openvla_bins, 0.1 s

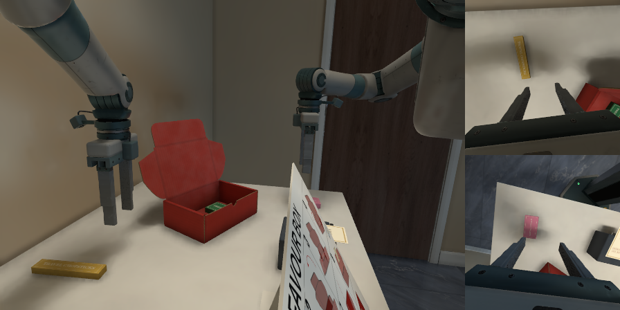R 227 31 922, -2 97 23, -14 22 -96, 89. L -249 124 646, -2 97 23, 11 -23 97, 66. Base. Camera 393, 2 -97 -23

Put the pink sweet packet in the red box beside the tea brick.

131 138 138 128 128 128 177 128 128 128 128 128 128 132 128 128 128
